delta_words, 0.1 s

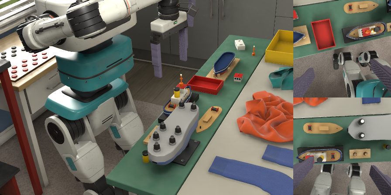R 38 593 1176, 0 100 0, -63 0 -77, 128. L 96 574 1464, -11 98 -16, -52 -19 -83, 128. Base. Camera 1641, -4 52 85, 100 7 0

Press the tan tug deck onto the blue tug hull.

R right 0 L left 1 down 3 near 10 tipnear 1 tipleft 1 B500500500
